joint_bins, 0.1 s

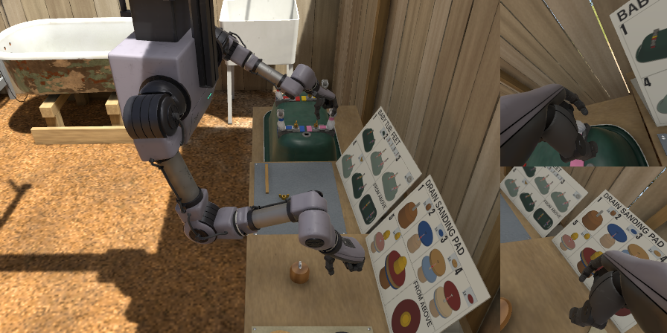R joints 9 -4 108 15 -85 -31, 499 -192 168, 0 0 -100, 84 54 0, 30, tips 15 15 124, 23 77 125, 5 43 74, -11 40 66, -27 38 59. L joints -30 65 100 20 -44 73, 388 611 164, 2 1 -100, -79 -61 -2, 31, tips 15 -15 124, 23 -77 125, 5 -43 74, -11 -40 66, -27 -38 59. Torso joints 589. Base. Camera 450 -1010 1111, -19 78 -60, 98 21 -3

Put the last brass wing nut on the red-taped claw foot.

128 128 128 128 128 128 80 128 128 128 128 128 128 128 128 128 128 128 128 128 128 128 129 127 134 138 135 102 82 128 128 128 128 128 128 128 128 128 128 128 128 128 128 128 128 128 128 128
